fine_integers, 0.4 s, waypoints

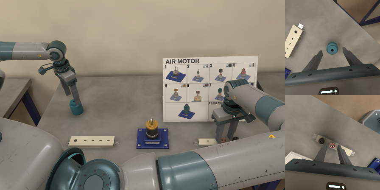R 566 -501 886, 0 -1 -100, -56 83 0, 43. L 564 222 949, 0 0 -100, 48 88 0, 87. Base. Camera -98 -412 1654, 71 28 -65, 32 -94 -6
56637,-50131,88639,9143,-29999,66,4329,56437,22227,94854,7724,30411,23,8725,0,0,0

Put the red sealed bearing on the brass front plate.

56579,-50176,87421,9140,-30019,81,329,56430,22217,94837,7723,30413,11,8725,-8,-8,-2
